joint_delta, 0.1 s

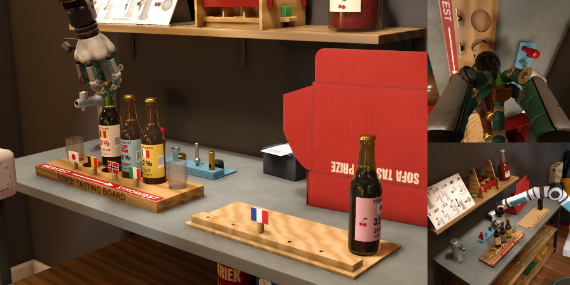R joints -19 36 78 -11 51 81, 729 187 253, 30 -6 -95, 51 -83 21, 22, tips 0 -19 147, 18 -6 147, 11 16 146, -11 15 146, -18 -6 147. Torso joints 712. Camera -522 -933 510, 82 52 -24, 53 -85 -2

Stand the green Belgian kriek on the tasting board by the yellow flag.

R498503508497490505485t500514492i482507490m492486492r510485490l518505490
